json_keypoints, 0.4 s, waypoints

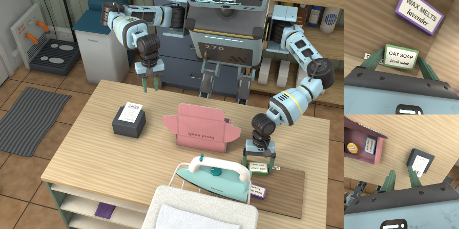R 528 -236 253, 14 1 -99, 53 -85 7, 34. L 649 247 26, 27 4 -96, 15 -99 1, 95. Base. Camera 1638 224 1363, -65 -22 -73, -28 96 -4
{"right": {"points": [511.1, -236.6, 371.6, 513.8, -212.7, 250.9, 542.4, -258.8, 254.7]}, "left": {"points": [616.5, 242.8, 141.9, 657.6, 190.2, 26.8, 640.2, 304.1, 26.1]}, "base": [0.0, 0.0, 0.000]}

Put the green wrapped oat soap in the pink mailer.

{"right": {"points": [511.1, -236.8, 371.6, 513.9, -212.9, 250.9, 542.4, -259.0, 254.7]}, "left": {"points": [616.1, 242.6, 141.5, 657.1, 191.5, 26.4, 640.1, 302.4, 25.7]}}
